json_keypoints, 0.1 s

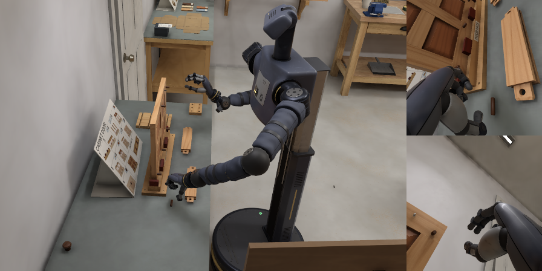R 365 -351 328, 96 -26 5, -4 2 100, 22, tips 15 29 124, 24 65 125, 6 65 125, -10 40 66, -22 39 60. L 523 149 61, 38 -5 -92, -20 97 -14, 27, tips 16 -17 107, 17 -74 108, 6 -44 74, -10 -40 66, -21 -39 59. Base. Camera 759 1440 1268, -22 -80 -56, -97 23 5
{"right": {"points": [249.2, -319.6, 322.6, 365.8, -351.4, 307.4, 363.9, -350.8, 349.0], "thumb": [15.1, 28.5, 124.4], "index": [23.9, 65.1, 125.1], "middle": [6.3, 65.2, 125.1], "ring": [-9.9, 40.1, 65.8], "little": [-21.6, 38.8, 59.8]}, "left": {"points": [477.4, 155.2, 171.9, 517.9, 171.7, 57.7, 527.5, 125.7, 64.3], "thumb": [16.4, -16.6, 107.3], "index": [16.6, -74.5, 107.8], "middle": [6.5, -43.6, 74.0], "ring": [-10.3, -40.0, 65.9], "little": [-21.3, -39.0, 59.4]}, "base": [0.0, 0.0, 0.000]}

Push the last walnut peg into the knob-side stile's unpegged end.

{"right": {"points": [249.2, -319.6, 322.5, 365.8, -351.4, 307.1, 363.9, -350.8, 349.1], "thumb": [15.2, 27.7, 124.4], "index": [23.9, 66.0, 125.2], "middle": [6.3, 65.3, 125.0], "ring": [-9.9, 40.1, 65.3], "little": [-21.4, 38.7, 59.8]}, "left": {"points": [486.2, 157.4, 166.0, 521.6, 169.0, 50.6, 534.8, 137.5, 56.7], "thumb": [17.4, -27.6, 106.3], "index": [16.6, -69.5, 107.8], "middle": [6.5, -43.6, 74.1], "ring": [-10.4, -39.9, 65.8], "little": [-20.9, -39.0, 59.4]}}
